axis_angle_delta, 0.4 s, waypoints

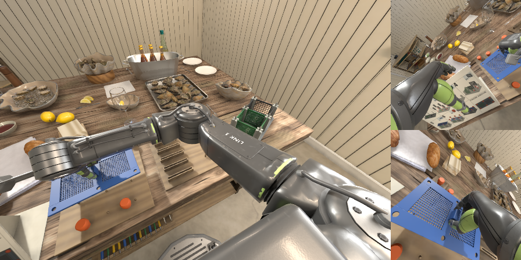R 454 182 113, 1 0 -100, 99 14 1, 13, tips 16 27 124, 15 68 125, 6 44 67, -10 40 59, -21 39 54. L 354 414 324, 1 -1 -100, -100 0 -1, 96, tips 15 12 123, 21 -106 124, 4 -106 125, -13 -107 122, -28 -104 102. Base. Camera 95 -30 546, 64 -30 -71, -42 -91 0

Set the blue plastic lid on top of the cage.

right position: 0.1 -2.3 6.9; rotation: -0.24 -0.02 0.97 0.5; gripper: 0.0; thumb: 0.4 3.3 -1.3; index: 0.6 -3.3 -1.4; middle: 0.0 0.1 -0.4; ring: 0.0 0.1 -0.2; little: 0.0 0.2 -0.3
left position: 0.0 0.0 0.0
base: 0.0 0.0 0.0
